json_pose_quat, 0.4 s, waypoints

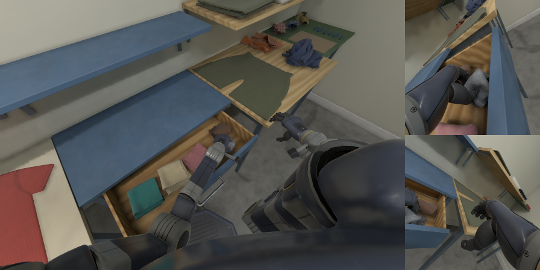R 372 -454 892, 47 -1 -89, 89 0 47, 72, tips 15 3 124, 21 90 125, 4 91 125, -12 91 121, -28 93 108. L 450 -265 712, 19 -17 -97, -73 63 -25, 5, tips 22 -45 122, 20 -68 126, 4 -62 125, -13 -59 122, -28 -61 109. Base. Head -18 56. Camera 100 -24 1431, 53 -17 -83, -31 -95 0
{"right": {"position": [0.372, -0.454, 0.892], "rotation": [0.171, 0.689, 0.684, 0.167], "gripper": 0.072, "thumb": [0.015, 0.003, 0.124], "index": [0.021, 0.090, 0.125], "middle": [0.004, 0.091, 0.125], "ring": [-0.012, 0.091, 0.121], "little": [-0.028, 0.093, 0.108]}, "left": {"position": [0.450, -0.265, 0.712], "rotation": [0.052, -0.412, 0.902, -0.115], "gripper": 0.005, "thumb": [0.022, -0.045, 0.122], "index": [0.020, -0.068, 0.126], "middle": [0.004, -0.062, 0.125], "ring": [-0.013, -0.059, 0.122], "little": [-0.028, -0.061, 0.109]}, "base": [0.000, 0.000, 0.000], "head": [-0.315, 0.976]}

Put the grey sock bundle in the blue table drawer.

{"right": {"ring": [-0.013, 0.091, 0.121], "little": [-0.029, 0.092, 0.109]}, "left": {"position": [0.450, -0.266, 0.705], "rotation": [0.049, -0.428, 0.897, -0.103], "gripper": 0.000, "thumb": [0.021, -0.073, 0.105], "index": [0.021, -0.045, 0.118], "middle": [0.004, -0.052, 0.121], "little": [-0.028, -0.060, 0.109]}, "head": [-0.312, 0.975]}
